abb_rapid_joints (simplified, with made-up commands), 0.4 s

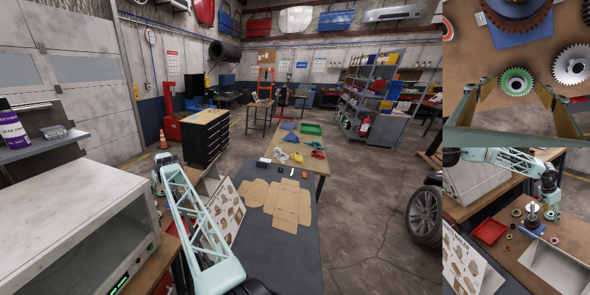R joints 40 88 30 5 51 -20, 931 -720 27, 19 -8 -98, 38 93 0, 110. Torso joints 287. Camera 16 126 989, 36 -83 -43, -92 -40 0
MoveAbsJ [39.6,87.6,30.4,4.5,50.9,-20.0], v10, fine, tool0;
g_MoveTo 110.5;
Set_torso [287.5];

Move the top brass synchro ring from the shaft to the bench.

MoveAbsJ [39.6,84.7,33.3,4.5,50.9,-20.0], v80, fine, tool0;
